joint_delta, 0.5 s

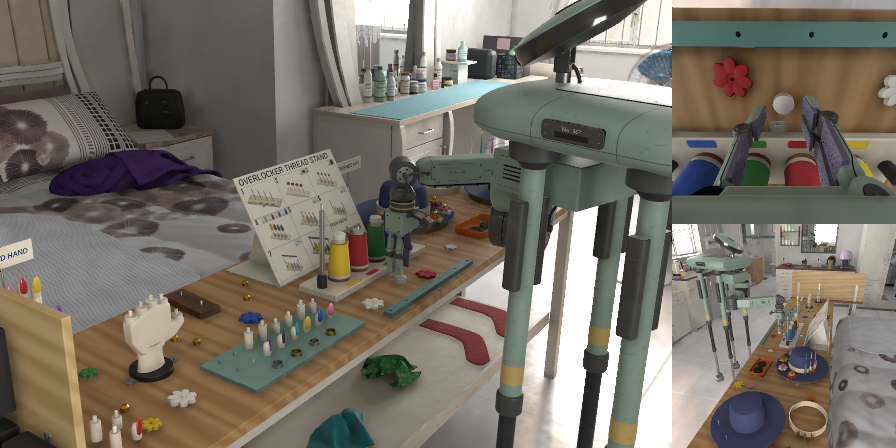R joints 67 95 -90 122 -86 88 -142, 635 -40 51, 0 0 -100, -30 96 0, 46. Torso joints 621. Base. Camera -741 1205 786, 76 -57 -32, -60 -80 0

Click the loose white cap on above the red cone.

R500492485501485491500496 B500500500
